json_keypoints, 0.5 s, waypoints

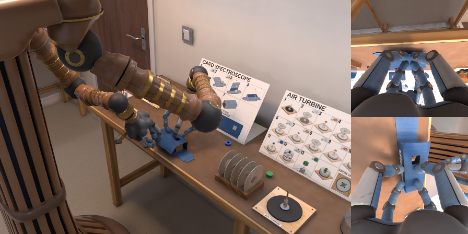R 531 -157 64, -46 5 -89, -55 77 32, 47, tips 0 -33 178, 33 0 179, 0 33 179, -33 0 179. L 412 -138 64, 52 -8 -85, -52 76 -39, 12, tips 0 16 179, 16 0 178, 0 -16 179, -16 0 179. Base. Camera -346 -1120 978, 57 62 -54, 74 -68 -1
{"right": {"points": [585.5, -162.2, 170.9, 549.1, -182.2, 53.4, 512.4, -130.9, 75.0], "thumb": [0.0, -33.0, 178.5], "index": [32.6, 0.3, 178.7], "middle": [0.2, 33.3, 178.8], "ring": [-33.0, 0.3, 179.0]}, "left": {"points": [350.4, -128.7, 166.3, 404.0, -125.8, 57.8, 420.7, -150.1, 70.1], "thumb": [0.0, 15.7, 178.7], "index": [16.2, 0.2, 178.5], "middle": [0.0, -15.8, 178.8], "ring": [-15.9, 0.3, 178.9]}, "base": [0.0, 0.0, 0.000]}

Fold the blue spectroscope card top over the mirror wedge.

{"right": {"points": [585.4, -162.3, 169.8, 549.0, -181.8, 52.5, 513.1, -131.7, 73.4], "thumb": [0.0, -33.0, 179.5], "index": [32.8, -1.4, 178.8], "middle": [-0.9, 31.4, 178.8], "ring": [-32.5, 0.1, 178.3]}, "left": {"points": [349.0, -137.2, 160.6, 407.4, -131.2, 54.7, 424.0, -155.9, 67.4], "thumb": [0.0, 16.0, 178.8], "index": [16.4, 0.2, 178.6], "middle": [-0.1, -15.9, 179.0], "ring": [-16.2, 0.3, 179.0]}, "base": [-0.2, 0.0, 0.000]}
